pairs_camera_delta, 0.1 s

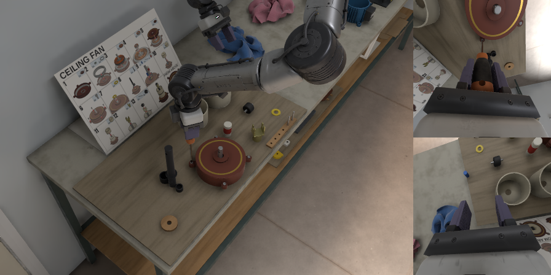R 62 -325 1457, 49 82 29, -68 56 -46, 50. L -47 -24 1182, 1 63 78, 30 74 -60, 33. Base. Camera 1105, 0 -63 -78

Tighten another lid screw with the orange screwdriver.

R: position x=+0 y=+0 z=+0 | L: position x=+1 y=+1 z=+2 rotation rx=-0.5 ry=+16.4 rz=+20.2 grip=-33
